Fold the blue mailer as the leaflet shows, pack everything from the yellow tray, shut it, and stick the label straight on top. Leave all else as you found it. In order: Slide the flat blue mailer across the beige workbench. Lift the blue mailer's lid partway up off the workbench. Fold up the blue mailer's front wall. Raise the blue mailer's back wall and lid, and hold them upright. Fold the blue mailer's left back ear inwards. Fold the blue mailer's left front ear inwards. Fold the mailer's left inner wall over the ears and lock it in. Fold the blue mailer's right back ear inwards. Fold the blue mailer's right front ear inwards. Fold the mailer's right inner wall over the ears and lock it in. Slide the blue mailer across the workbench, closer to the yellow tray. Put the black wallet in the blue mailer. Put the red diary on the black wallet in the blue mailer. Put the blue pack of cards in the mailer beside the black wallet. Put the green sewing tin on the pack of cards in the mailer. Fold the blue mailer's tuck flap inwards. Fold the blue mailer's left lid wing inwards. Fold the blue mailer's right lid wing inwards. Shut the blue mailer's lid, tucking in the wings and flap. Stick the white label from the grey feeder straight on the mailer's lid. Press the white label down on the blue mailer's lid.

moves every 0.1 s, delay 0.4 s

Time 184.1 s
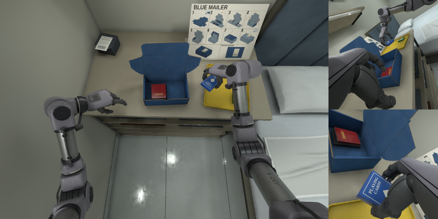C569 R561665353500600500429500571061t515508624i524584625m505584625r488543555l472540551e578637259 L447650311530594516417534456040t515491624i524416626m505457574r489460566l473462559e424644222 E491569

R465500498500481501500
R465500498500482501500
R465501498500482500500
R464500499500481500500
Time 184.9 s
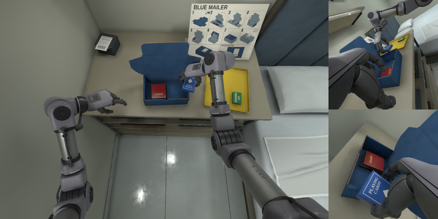C569 R534665351500600500404500528061t515508624i524584625m505584625r488543555l472540551e557632269 L447650311530594516417534456040t515491624i524416626m505457574r489460566l473462559e424644222 E491569

R486527499500492500500
R495533500
R500537499
R500535500
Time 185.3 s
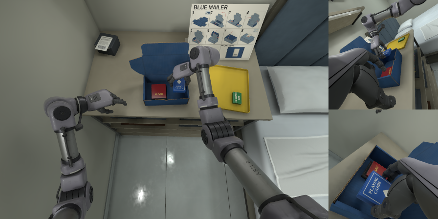C569 R519668350500600500400500500061t515508624i524584625m505584625r488543555l472540551e547626274 L447650311530594516417534456040t515491624i524416626m505457574r489460566l473462559e424644222 E491569

R500528500
R500520501
R501512500
hold
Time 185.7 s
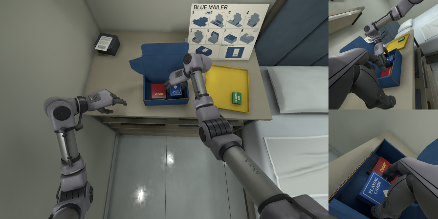C569 R517681350500600500400500496061t515508624i524584625m505584625r488543555l472540551e545624276 L447650311530594516417534456040t515491624i524416626m505457574r489460566l473462559e424644222 E491569

hold
hold
Rt501511500i500494500m500495499
R500503499t500501500i500499500m500499500
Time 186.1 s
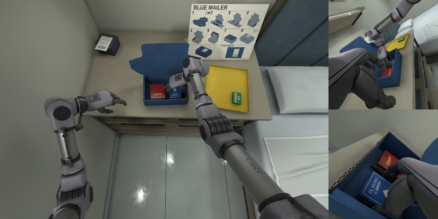C569 R517688350499600500400499496061t515508624i524584625m505584625r488543555l472540551e545622277 L447650311530594516417534456040t515491624i524416626m505457574r489460566l473462559e424644222 E491569

Rt500499500i500501500m500501500
hold
Rt501500500i500501500m500502500
Rt500499500i500502500
Rt500497500i500504500m500505500
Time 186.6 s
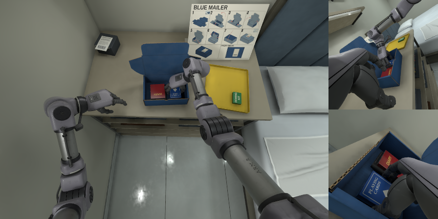C569 R517688350499600501400499496062t515507625i524584625m505584625r488543555l472540551e545622277 L447650311530594516417534456040t515491624i524416626m505457574r489460566l473462559e424644222 E491569

hold
Ri500502500m500506501
Rt500501500
Rt500501500m500505501
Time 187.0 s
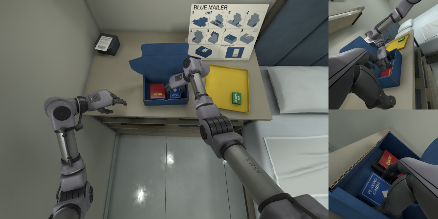C569 R517688351499600501400499496067t515505624i524587625m505585625r488543555l472540551e545622277 L447650311530594516417534456040t515491624i524416626m505457574r489460566l473462559e424644222 E491569

Rm500505500
R499494498
R499478498m500504500
R499463500m500501500r500500501
R501456501i500501500m500498500r500498505l500499504
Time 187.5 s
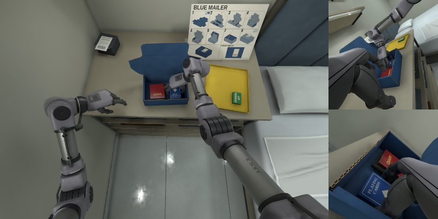C569 R517688351499600501400499496070t515504624i524589625m505588625r488543555l472540551e545622277 L447650311530594516417534456040t515491624i524416626m505457574r489460566l473462559e424644222 E491569

R508458500m500497500r500497506l501498506
R521464497500501500500r500497507l501498507
R536476496500503500500r500499506
R548487495501504500500l500500503
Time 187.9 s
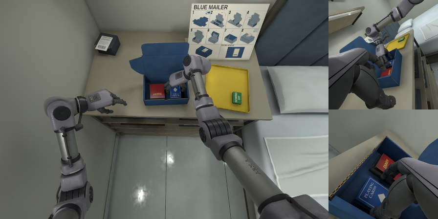C569 R517681350500600501400500496072t515504624i524589625m505592625r488543556l472540551e545624275 L447650311530594516417534456040t515491624i524416626m505457574r489460566l473462559e424644222 E491569

R553495494501504500500l500500502
R554498494501503500500
R554499494501503500500r500500501
R555499495502504500500
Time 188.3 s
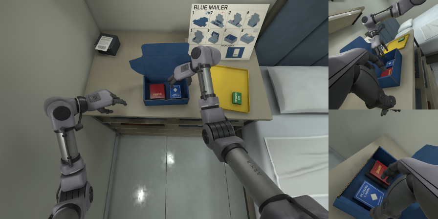C569 R524666350500600501400500498071t515504624i524589625m505590625r489539563l473538558e550627274 L447650311530594516417534456040t515491624i524416626m505457574r489460566l473462559e424644222 E491569

R554501494502504500500
R553504494501504500500
R555507494501504499500
R555509495502504500500
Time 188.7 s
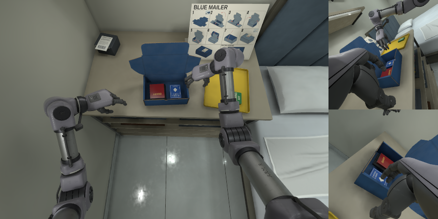C569 R546664347500600503400500502071t515504624i524589625m505590625r489540566l473538559e567631270 L447650311530594516417534456040t515491624i524416626m505457574r489460566l473462559e424644222 E491569

R553511494502504500500
R552513494502504500500
R552514494502503500500
R553514494502503500500
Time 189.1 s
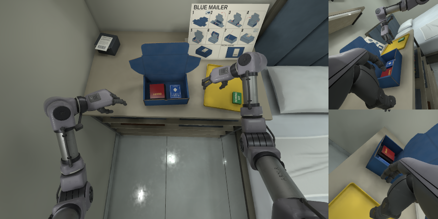C569 R568665345501600506400500508071t515504624i524589625m505590625r489540566l473538560e585630265 L447650311530594516417534456040t515491624i524416626m505457574r489460566l473462559e424644222 E491569

R550513495501504499500
R544512495501504499500
R530508497
R515504498501501500500
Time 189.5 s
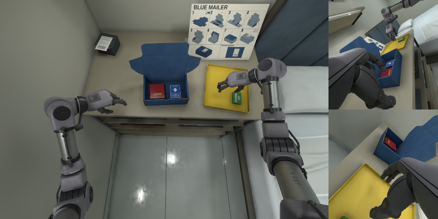C569 R589670343501600508401500513071t515504624i524589625m505590625r489540566l473538560e600627260 L447650311530594516417534456040t515491624i524416626m505457574r489460566l473462559e424644222 E491569

hold
hold
R500500500
R500506500t500503500i500496500m500497500
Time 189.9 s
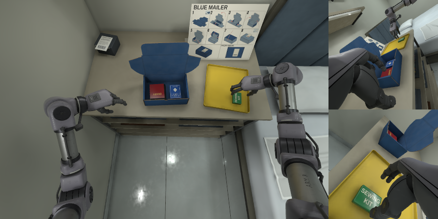C569 R607675341502600510402500518071t515504624i524589625m505590625r489540566l473538560e608622259 L447650311530594516417534456040t515491624i524416626m505457574r489460566l473462559e424644222 E491569

R500516500t500505500i500495500m500495500
R499523500
R499523500500501500500t500505500r500500499
R499521500t500501500r500501500
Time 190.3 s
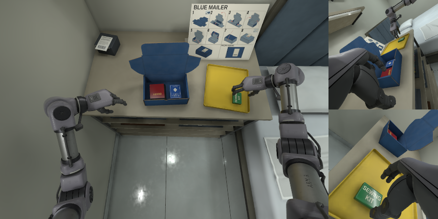C569 R608675341502599510402500518071t515504624i524589625m505590625r489540566l473538560e608622258 L447650311530594516417534456040t515491624i524416626m505457574r489460566l473462559e424644222 E491569

R500520500
R500515500
R500508500
hold
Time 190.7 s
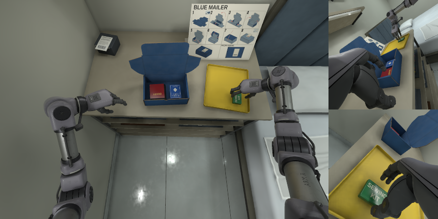C569 R608683341501599510402499519061t515509624i524585625m505585625r489540566l473538560e605623260 L447650311530594516417534456040t515491624i524416626m505457574r489460566l473462559e424644222 E491569

Rr500499500
hold
Rt500503500i500496500m500496500
Rt500505500i499494500m500495500
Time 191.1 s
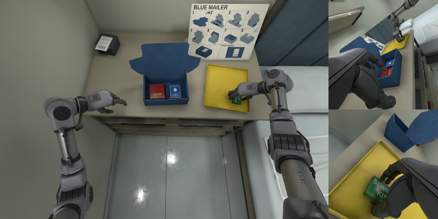C569 R608689341501599510402499519061t515509624i524585625m505585625r489541566l473538560e603623262 L447650311530594516417534456040t515491624i524416626m505457574r489460566l473462559e424644222 E491569

Rm500495500
Rt500505500m500495500
Rt500504500i500495500m500495500
Rt500504500m500495500
Rt500504500i500495500m500495500
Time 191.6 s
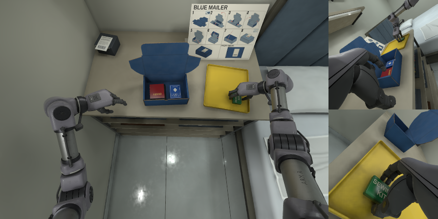C569 R608689341501599510402499519056t515511624i524583625m505581625r489540566l473538560e603623262 L447650311530594516417534456040t515491624i524416626m505457574r489460566l473462559e424644222 E491569

Rt500499500i500495500m500500499
hold
Ri500495500m500501500
hold
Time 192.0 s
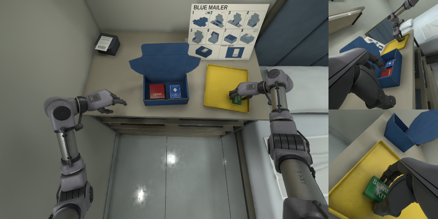C569 R608689341501599510402499519049t515514625i523580625m505576626r489540566l473538560e603623262 L447650311530594516417534456040t515491624i524416626m505457574r489460566l473462559e424644222 E491569

Ri500495500
hold
Ri500495500
hold
Rt501506500i500498500m500497499
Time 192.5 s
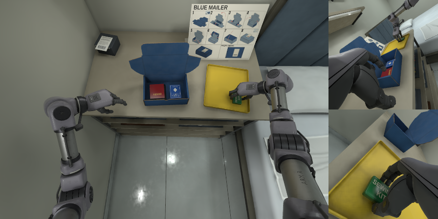C569 R608689341501599510402499519050t515513625i523577625m505577626r489540566l473538560e603623262 L447650311530594516417534456040t515491624i524416626m505457574r489460566l473462559e424644222 E491569

Rt501514498i500494499m500493498r500500498l500500498
Rt501521497i499490498m500490497r500500497
Rt501520497i499489498l500500497
Rt501520496i499487497m500488497r500500497
Ri499487498r500500497l500500498
Rl500500498
Ri499488498r500500497l500500498
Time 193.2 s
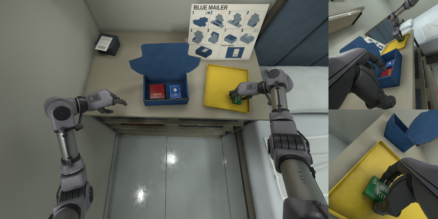C569 R608689341501599510402499519046t515516624i523576625m505576625r489540565l473538558e603623262 L447650311530594516417534456040t515491624i524416626m505457574r489460566l473462559e424644222 E491569

hold
Rm500490497r500501497l500501498
hold
hold
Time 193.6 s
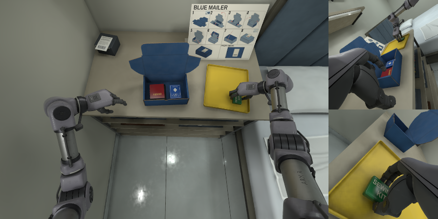C569 R608689341501599510402499519045t515515624i523575625m505575625r489540561l473538556e603623262 L447650311530594516417534456040t515491624i524416626m505457574r489460566l473462559e424644222 E491569

Rr500501498l500501498
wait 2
R500486499r500502499l500501499 L500500503496497497500
R497471499 L500499506492493494500
R484465502500499499500 L501498509489490491500
R469470504500497500500 L501498510488489491500
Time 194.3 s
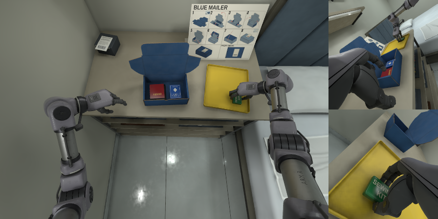C569 R608689341501599510402499519045t515515624i523575625m505575625r488541556l472539551e603623262 L447650311530594516417534456040t515491624i524416626m505457574r489460566l473462559e424644222 E491569

R455477505500496500500 L499498510488490491500
R448481506500496500500 L499498510488489490500
R446485505500496500500 L500499510488489490500
R446485505500496501500 L500499510488489491500
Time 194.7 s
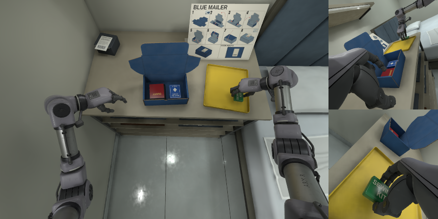C569 R604678341502599510402500518045t514515624i523575625m505575625r488543555l472540551e605624259 L448649313537592508425535443040t515491624i524416626m505457574r489460566l473462559e423644224 E491569

R445486506500496501500 L500498510489490491500
R445488507500496500500 L500499509489490491500
R444491506500496500500 L500499509488489490500
R445493506499496501500 L500499509488489490500
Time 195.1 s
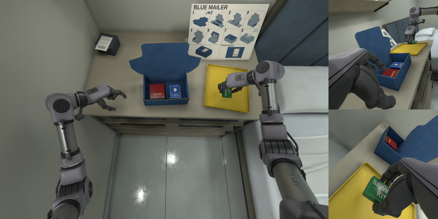C569 R583671343502599511401501512045t514515624i523575625m505575625r488543555l472540551e598629259 L448649317549587499440533427040t515491624i524416626m505457574r489460566l473462559e423642226 E491569

R445495506500496500500 L500499509488489490500
R445497506500496500500 L500499509488489491500
R444500505500496500500 L500499508488489491500
R444501506500496500500 L501500508488490491500
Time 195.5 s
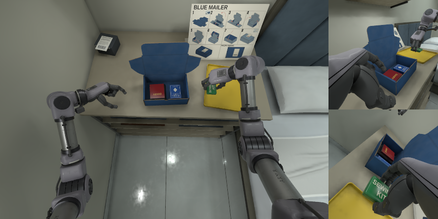C569 R560666346501599511400500507045t514515624i523575625m505575625r488543555l472540551e582633263 L449648320561579493456526414040t515491624i524416626m505457574r489460566l473462559e423642228 E491569

R444501506500496500500 L500500509488490491500
R446502506500496500500 L500499509488489490500
R460513504500497500500 L500499509489489491500
R474525502500498500500 L501500508488489491500
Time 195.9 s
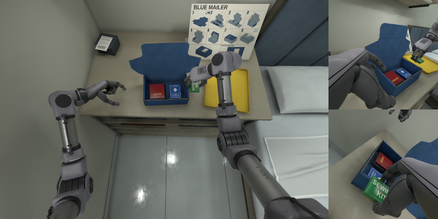C569 R538665348500599510400500501045t514515624i523575625m505575625r488543555l472540551e563633268 L449647324572568490473515405040t515491624i524416626m505457574r489460566l473462559e424641230 E491569

R489533501 L501500508488489491500
R497534500 L501500508488489490500
R500529499 L501499507490491491500
R501522499 L501500506491492493500
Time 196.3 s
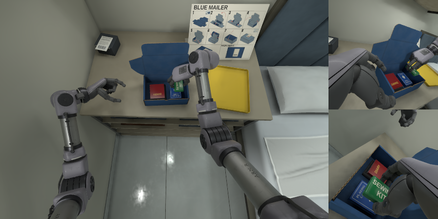C569 R518669350500600510400500496045t514515624i523575625m505575625r488543555l472540551e547629271 L449646328582557491488501401040t515491624i524416626m505457574r489460566l473462559e425641230 E491569

R500512500 L501499504495495496500
R501504501t503521497m500490498
L500500500500500500500
hold
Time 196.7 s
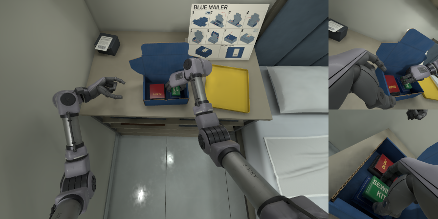C569 R516682350500600510400500496045t514515624i523575625m505575625r488543555l472540551e545629270 L450646331590544495501486401040t515491624i524416626m505457574r489460566l473462559e426641231 E491569

hold
hold
Rt501511499i500494499m500495499 L501498503494498499500
Rt499500500i500499500m500499500 L502497506488495497500
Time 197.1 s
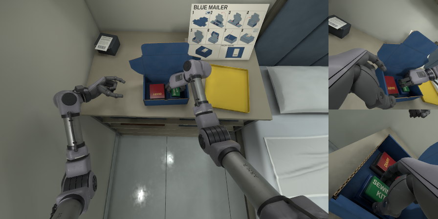C569 R517684350500599510400500496045t515515624i523575625m505575625r488543555l472540551e545629270 L450646332591542496504483402040t515491624i524416626m505457574r489460566l473462559e427642231 E491569

Rt500499500i500501500m500501500 L504495508485493496500
R500497500 L505496508483493496500
R498482498t501500500i500502500m500501500 L505496509482493496500
R497466498m500501500 L504496509483493496500
R498459499498502503500t500497500i500503500m500504500 L504495509483493496500
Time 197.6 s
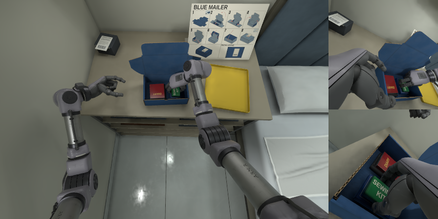C569 R517684350500599510400500496046t515514625i523575625m505575625r488543555l472540551e545629270 L451645333592540496507475404040t515491624i524416626m505457574r489460566l473462559e428641233 E491569

R501464499494505505500m500503500 L504496508483494496500
R504476499491508507500t500499500i500503500m500504500r500498504l500499503 L506495508483494496500
R505487500489510509500t500502500r500499505l501498505 L505495508483493496500
R506495500488511510500r500499505l501498506 L504496508482493496500
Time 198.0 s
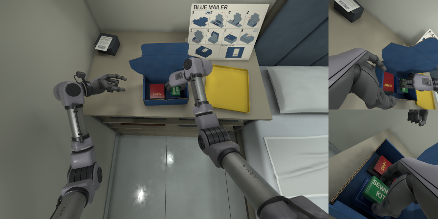C569 R516677350500599510400500496049t516512625i523577625m505576626r488543555l472540551e544630270 L453643336594533497514452413040t515491624i524416626m505457574r489460566l473462559e431639239 E491569

R507495501488511510500i500501500r500499506l500499505 L504496509482493496500
R507495501488511510500r500499505l500499504 L505495509483493496500
R506495501488511510500r500499504 L505495508483493496500
R507496500488511510500r500499502 L505496507483493496500
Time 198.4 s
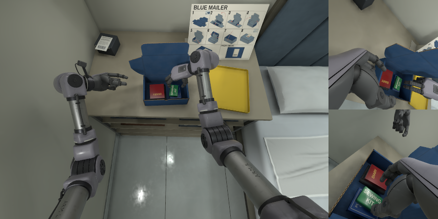C569 R517666349491600500401491507055t515511625i523580625m505581626r488542558l473539553e548629271 L455641339596527499518432429040t515491624i524416626m505457574r489460566l473462559e434635246 E491569

R507496500488511510500 L504495508482493496500
R506496500489510510500 L504495508483494496500
R506496500489511510500r500500501 L505495509482494496500
R506496500488511510500 L505495508482493496500
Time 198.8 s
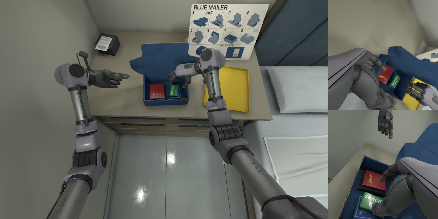C569 R519664349476596486405480524054t516512625i524581625m505581626r489541565l473537559e556629273 L457639343598521503519415451040t515491624i524416626m505457574r489460566l473462559e437631252 E491569

R507496500488511510500 L505495508483493496500
R507496500488511510500 L504495508483493496500
R506496499489511510500 L505495508483493496500
R506496499489511510500 L505495507483493496500
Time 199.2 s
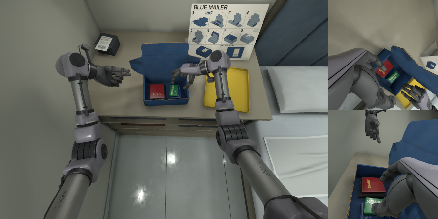C569 R521662348460588476414473542054t516512625i524581625m505581626r489540566l473537559e562629272 L458637347598516507517405475040t515491624i524416626m505457574r489460566l473462559e438625259 E491569

R506497499489511510500 L505495508483493496500
R506499500488511510500 L504495508483493496500
R506501501488510510500 L505495508482493496500
R506505501488511510500 L505495508482493496500
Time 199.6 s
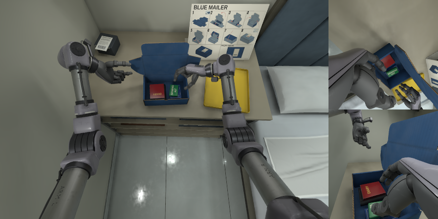C569 R522660348446579470424470558054t516512625i524581625m505581626r489540566l473537559e568631270 L460635350598513513513401498040t515491624i524416626m505457574r489460566l473462559e439618265 E491569

R505507501489511509500 L505495508483493496500
R505508500489511509500 L504495507485494497500
R505508500489511510500 L503496506487495497500
R505508501488511510500 L502497504492497498500
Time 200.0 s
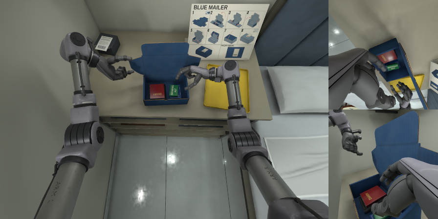C569 R525658348429563467440472575054t516512625i524581625m505581626r489540566l473537559e574633266 L462632354597511521505404527040t515491624i524416626m505457574r489460566l473462559e439610270 E491569

R505507501488510510500
R505508500488511510500
R505508500489511509500
R504508500489511510500
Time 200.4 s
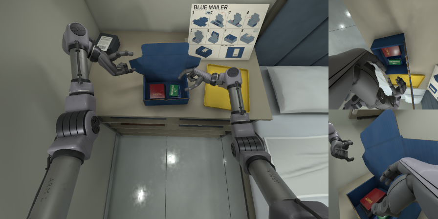C569 R526661348417547470456478587054t516512625i524581625m505581626r489540566l473537559e577635262 L464630357596511527497412547040t515491624i524416626m505457574r489460566l473462559e438600275 E491569

R504507500489511510500
R504508500488511510500
R504508500489511509500
R504507500490510509500
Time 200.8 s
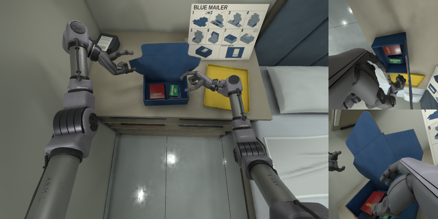C569 R528663349408531477473488596054t516512625i524581625m505581626r489540566l473537559e579638257 L464630357596511527496413550040t515491624i524416626m505457574r489460566l473462559e438598276 E491569

R503505500491508507500
R502503500494505504500
hold
hold
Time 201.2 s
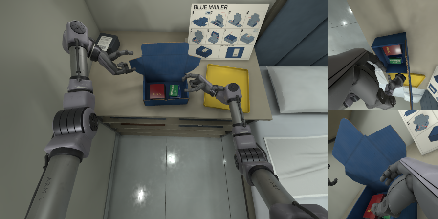C569 R529666349402514489489502599054t516512625i524581625m505581626r489540566l473537559e580641251 L464630357596511527496413550040t515491624i524416626m505457574r489460566l473462559e438599276 E491569

hold
hold
Ri500501500m500499499
Rt500495501i501507502m500489495
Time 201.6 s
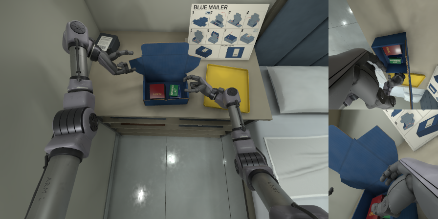C569 R530667350400507495496510599054t516512625i524581625m505581626r489540566l473537559e580642248 L464630357596511527496413550040t515491624i524416626m505457574r489460566l473462559e438599276 E491569

Rt499486500i501516501m500471479
Rt500479499i502520499m500465460
Rt500481498i502516498m500475457
Rt500488498m500490474
Rm500498490
Rm500500495
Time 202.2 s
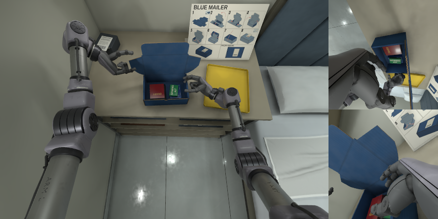C569 R530667350400507495496510599056t515507625i524588627m505568619r489540566l473537559e580642248 L464630357596511527496413550040t515491624i524416626m505457574r489460566l473462559e438599276 E491569

hold
R500503500 L502500504502498500500
R499508500 L505500510505495501500
R499512500 L508501515507493501500
